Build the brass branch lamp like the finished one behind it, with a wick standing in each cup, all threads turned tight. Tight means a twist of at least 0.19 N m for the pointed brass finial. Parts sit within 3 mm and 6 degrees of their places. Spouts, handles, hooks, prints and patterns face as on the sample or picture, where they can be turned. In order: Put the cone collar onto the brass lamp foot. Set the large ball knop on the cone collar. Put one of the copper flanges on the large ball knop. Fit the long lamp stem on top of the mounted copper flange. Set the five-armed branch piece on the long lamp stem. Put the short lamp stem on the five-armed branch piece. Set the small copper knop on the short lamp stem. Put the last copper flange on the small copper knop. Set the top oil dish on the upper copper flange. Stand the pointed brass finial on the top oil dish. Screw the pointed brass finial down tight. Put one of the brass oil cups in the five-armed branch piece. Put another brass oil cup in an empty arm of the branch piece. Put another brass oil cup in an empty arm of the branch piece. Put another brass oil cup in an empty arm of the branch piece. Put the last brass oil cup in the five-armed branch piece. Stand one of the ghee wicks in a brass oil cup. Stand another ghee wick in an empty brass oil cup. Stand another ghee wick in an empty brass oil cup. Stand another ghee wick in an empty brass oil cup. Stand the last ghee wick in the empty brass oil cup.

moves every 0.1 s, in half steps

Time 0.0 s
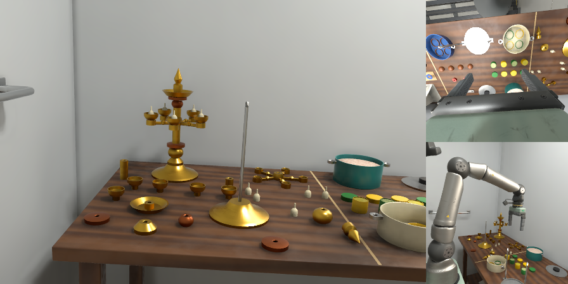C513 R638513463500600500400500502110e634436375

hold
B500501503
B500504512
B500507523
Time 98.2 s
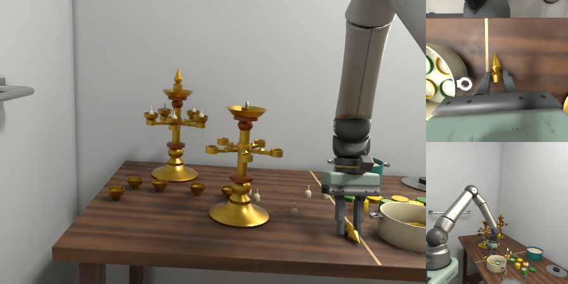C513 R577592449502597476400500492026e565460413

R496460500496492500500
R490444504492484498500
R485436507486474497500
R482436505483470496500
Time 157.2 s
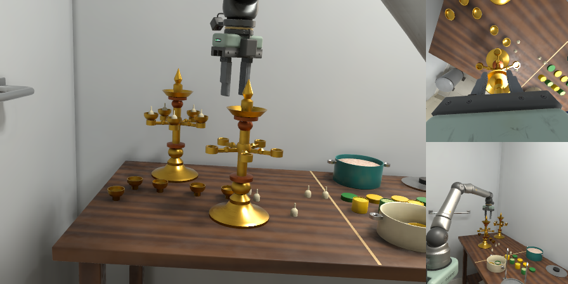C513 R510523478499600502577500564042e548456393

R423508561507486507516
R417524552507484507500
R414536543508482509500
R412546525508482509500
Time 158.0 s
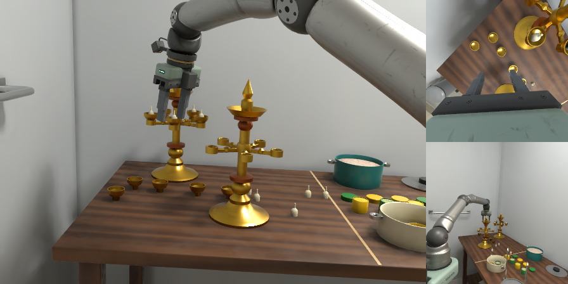C513 R473543489484598512559500580058e534479407

R425566486506486510500
R427570485506486510500
R428572484506488510500
R430572483506488510500
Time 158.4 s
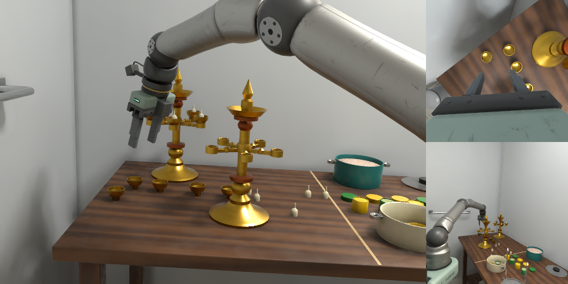C513 R457559486476596514551500586058e527487407

R433574488505488508500
R441572490504490507500
R450566496503494508500
R467550500
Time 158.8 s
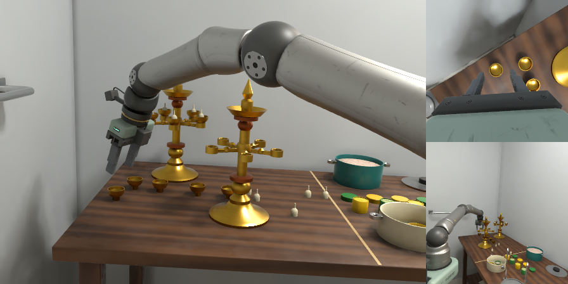C513 R445574484470594515545500589058e522500409

R482534502501498502500
R491516501
hold
hold
hold
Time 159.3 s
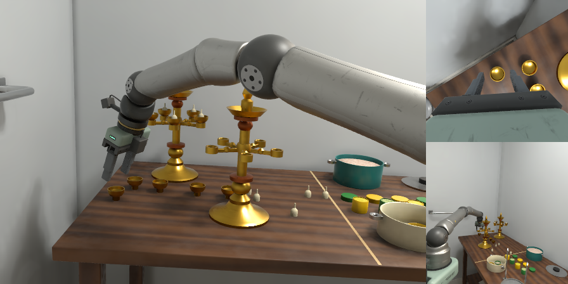C513 R443577484470594515545500589058e521505410

hold
R500506500
R500514500
R500522500
R500528500
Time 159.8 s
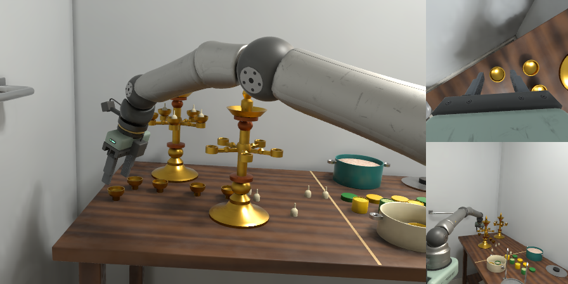C513 R443580484470594515545500589058e521506410

R500530500
R500530500
R501524502
R501518502
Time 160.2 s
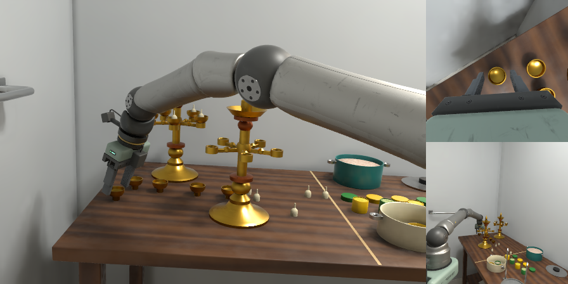C513 R443586484470594515545500589058e521509411

R498508501
R497504499
R500502500
R502502499500500500460
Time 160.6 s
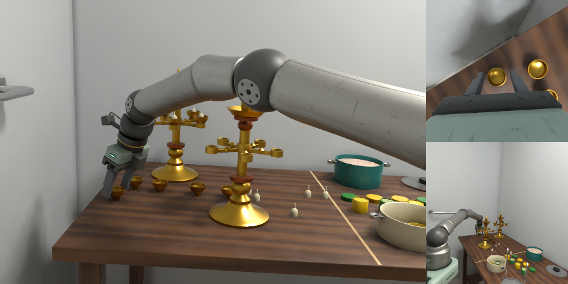C513 R443588484470594515545500589058e520510411

R500500500500500500460
R500498500500500500460
hold
R500500500
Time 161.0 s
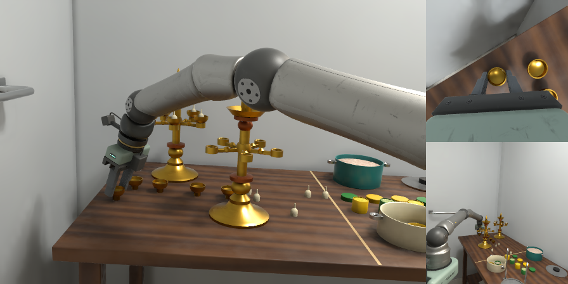C513 R443588484470594515545500589041e520510411

hold
hold
hold
R503482498
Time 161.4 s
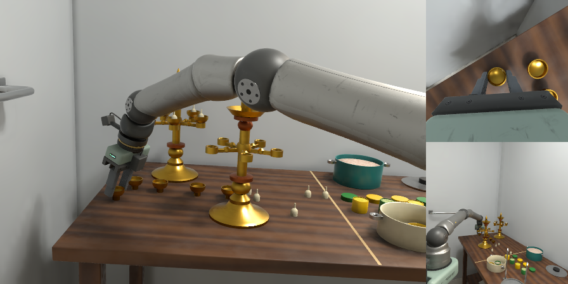C513 R443588484470594515545500589041e520510411

R510462496
R525440487
R542432476501500502500
R557428464501502502500
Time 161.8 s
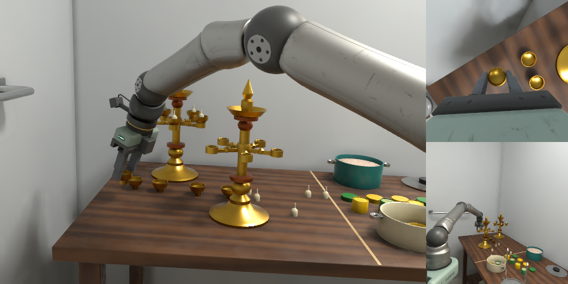C513 R448576481469594516545500589041e523494406

R567436453
R570444446500504500500
R572448445
R573452440500504500500
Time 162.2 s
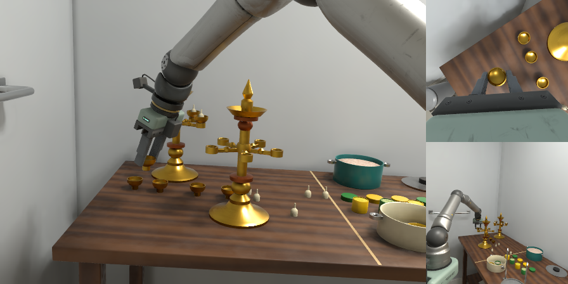C513 R466562469468593517547500588041e532470395

R573456440500506500500
R575456439500506500500
R576458440498506501500
R576460440
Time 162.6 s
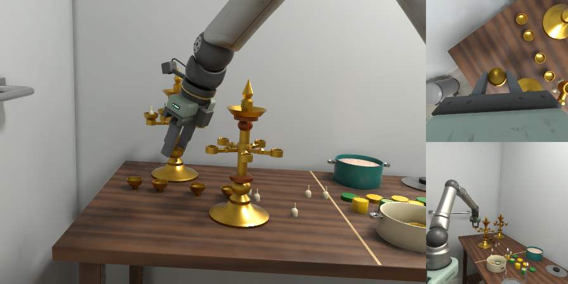C513 R482552455467593519551500586041e546453383

R578460444500504500500
R582462446500506500500
R585464451
R589466460499502498500
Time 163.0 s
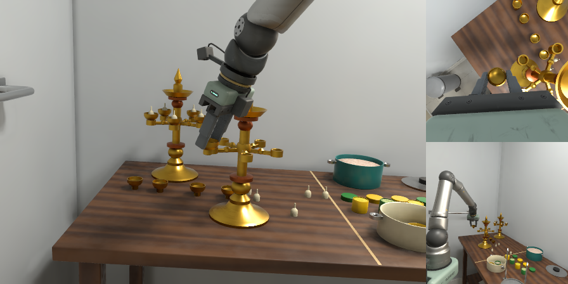C513 R498545444467592520553500585041e563442372

R594468473
R594476499499498498500
R592484525498494497500
R584496551498492497500
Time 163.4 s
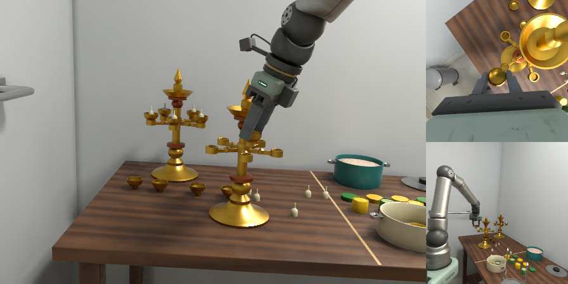C513 R521540445468593518551500586041e579437367

R574504569498490497500
R561512577500488496500
R549516573501490497500
R536514553499494498500
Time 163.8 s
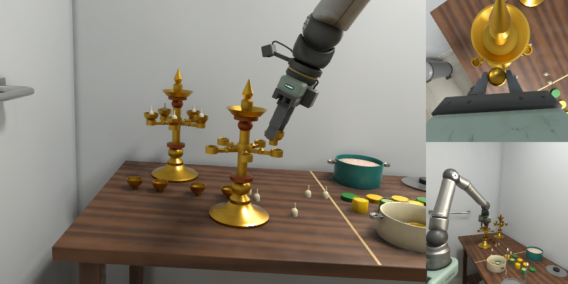C513 R533542459469594515544500590041e574439376

R525510532499496498500
R511506514
hold
hold
hold
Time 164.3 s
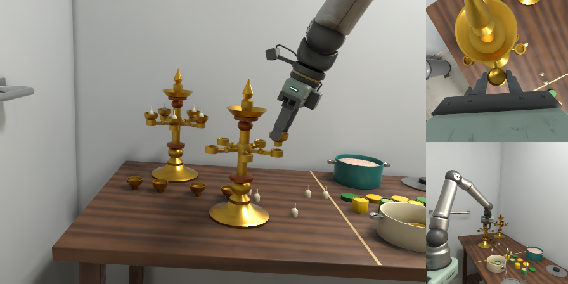C513 R536544463469594514543500590041e573441380

hold
R498502501
R498504504
R499508503
R500508500
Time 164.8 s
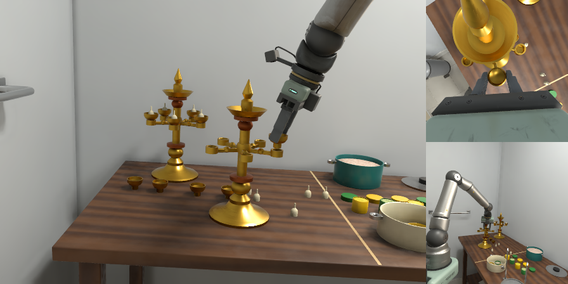C513 R536545463469594514543500590041e572441381

R500512500
R500514500
R500512500
R499510498
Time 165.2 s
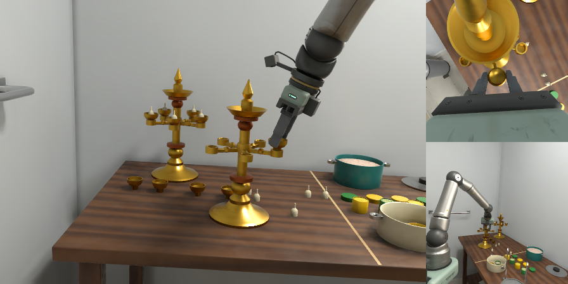C513 R536547464469594514543500590041e571442382

R499508498
R500504500500498500513
hold
R500500500
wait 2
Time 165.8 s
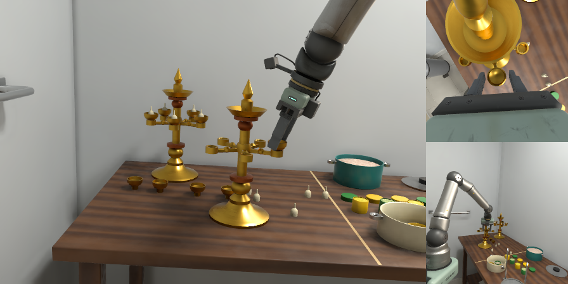C513 R536548463469594514542500591054e571442382

hold
R504484502501500502500
R508466509502496503500
R515454531502488506500
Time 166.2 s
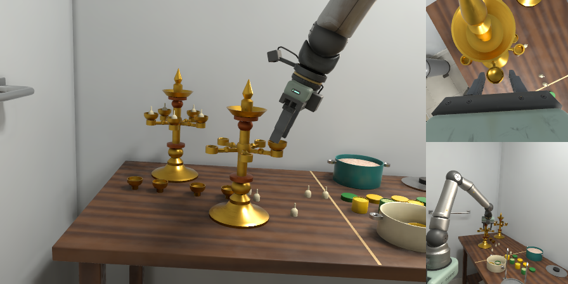C513 R537543465467593514540500592054e572441381

R515452554504480510500
R507464571504474514500
R495482581503470517504
R477502588503468517500
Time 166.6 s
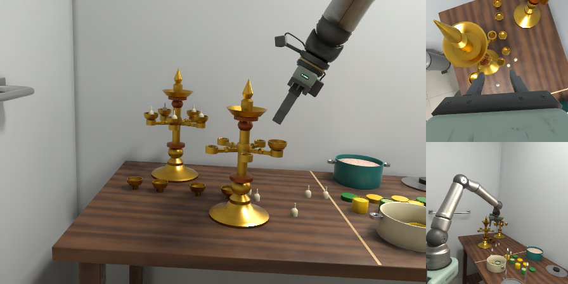C513 R538537481455589508520501598058e572445392

R461516584505468518500
R447530576503468519500
R440542569500468519500
R430552554500470519500
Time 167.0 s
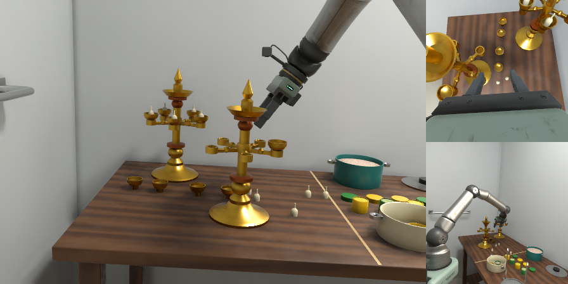C513 R527543496444583498498501600058e568460414

R423558539500470519500
R421564521497470518500
R423570509497472518500
R424572496496474517500
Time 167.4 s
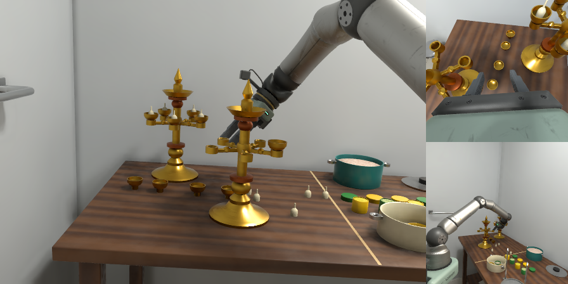C513 R508559502434573481472500596058e565479430

R426572488495474515500
R433570483495476515500
R442562483496480512500
R456548487496486509500
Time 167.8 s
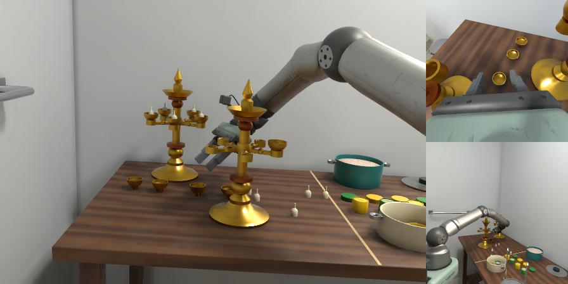C513 R494573498432566466456500590058e560498438

R474532493499492506500
R491514496499496503500
R496504498
hold
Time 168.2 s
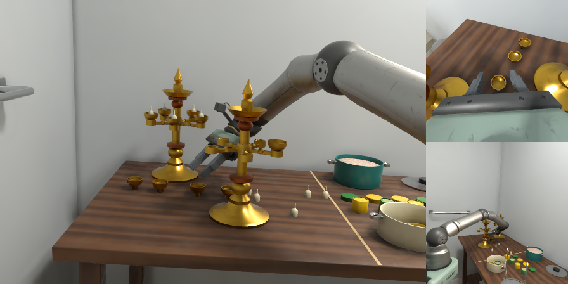C513 R492576497432564464453500588058e559504439

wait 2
R500506500
R500512500
R498520501
R499528503
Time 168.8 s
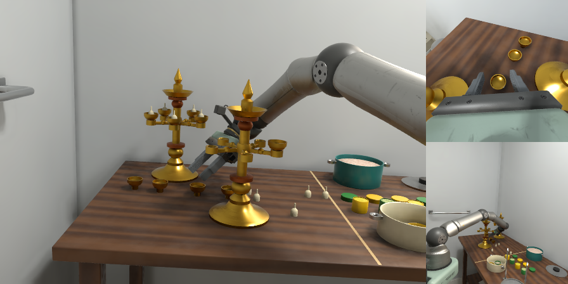C513 R492579498432564464453500588058e559506440

R499532503
R500530500
R499524498
R500516500
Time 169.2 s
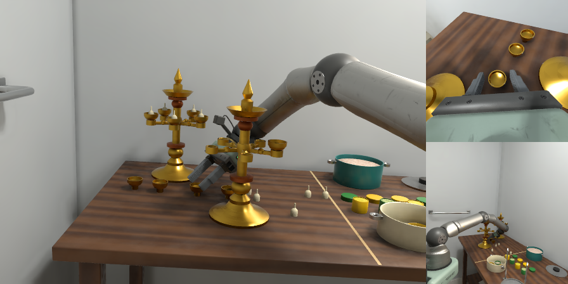C513 R492585498432564464453500588058e559510441

R500510500
R500506500
hold
R500500500500500500460
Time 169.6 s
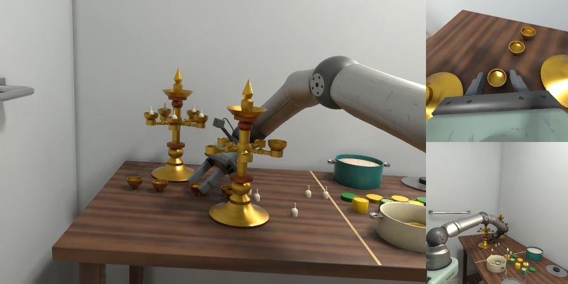C513 R492587498432564464453500588058e559511441

R500500500500500500460
R500500500500500500460
R500500500500500500490
R500500500500500500490
R500500500500500500490
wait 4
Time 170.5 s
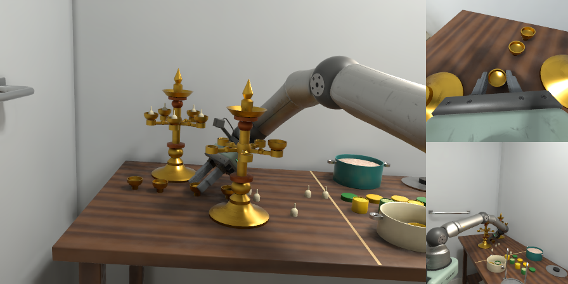C513 R492587498432564464453500588040e559511441

R501484502
R504466502
R512444504
R523428507500498500500
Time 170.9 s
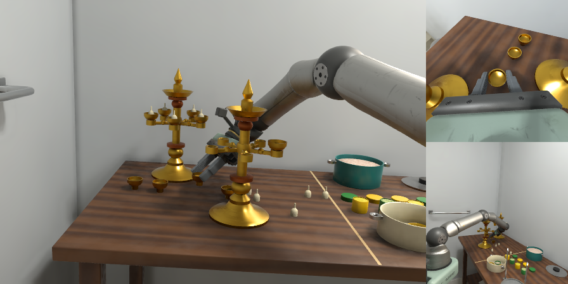C513 R494577499432564464453500588040e559507440

R534418509500496500500
R542416511500496500500e516460492
R549416507500496500500
R554418499
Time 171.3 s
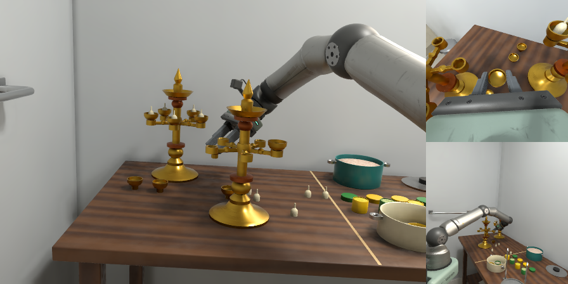C513 R503559500433564463451499587040e564497438

R556422488499496498500
R555428475
R557438459
R560448445500498500500
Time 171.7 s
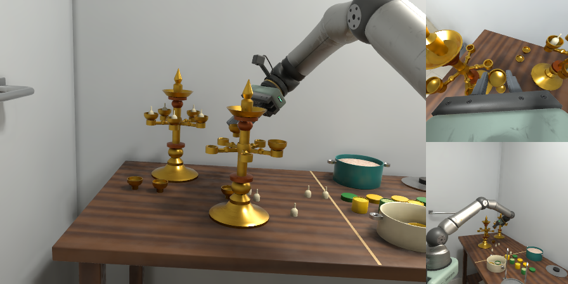C513 R516544493434565462450500587040e570481432

R559468444
R555488449
R544502465
R530506481
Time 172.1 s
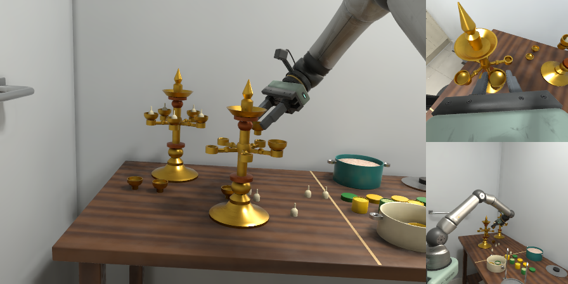C513 R526541484434565462449500586040e575468424

R515506493
R503502498
hold
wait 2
R499502498
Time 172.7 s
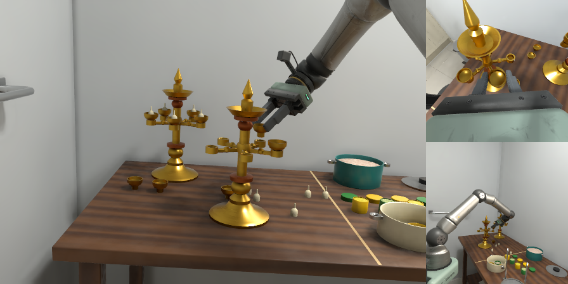C513 R528542483434565461449500586040e575467424

R499506498
R499508498
R500508500
R498510501
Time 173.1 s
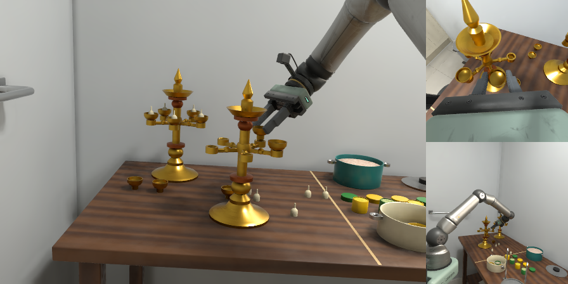C513 R528544483434565461449500586040e575467424

R498514501
R500514500
R500510500
R500506500
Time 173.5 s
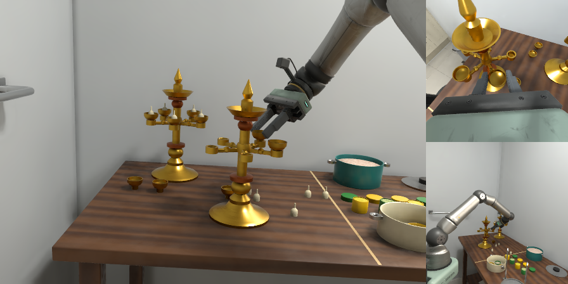C513 R528546483434565461449500586040e575469425

R500504500500500500514
hold
hold
hold
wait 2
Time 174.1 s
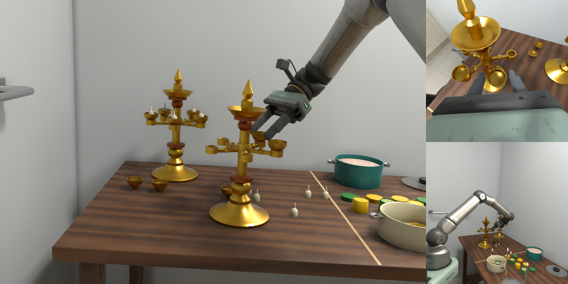C513 R528547483434565461449500586054e575469425

R509486506500498500500
R518470517502496499500
R524470534503490493500
R524482549507484489504
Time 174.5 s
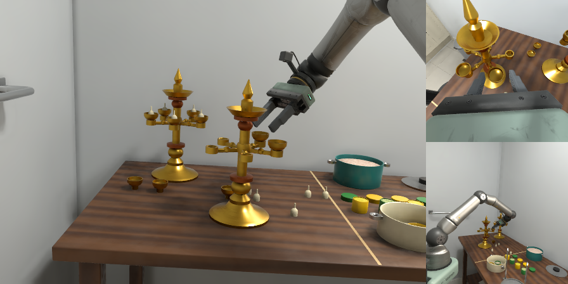C513 R531542487437566459446500584054e576470427

R512510564510478486500
R498536565510474486500
R478566552511472488500
R460580530513472487500
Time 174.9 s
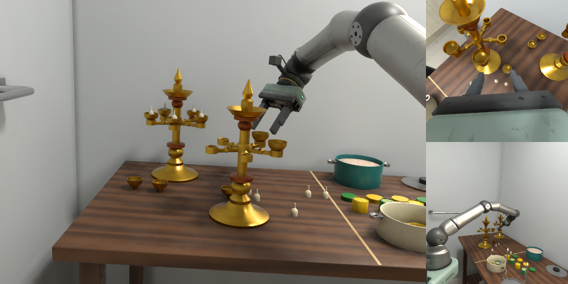C513 R531549500453576454431500572058e573490438

R445586506514476489500
R442588487514478489500
R445580476514482491500
R448572474512486493500
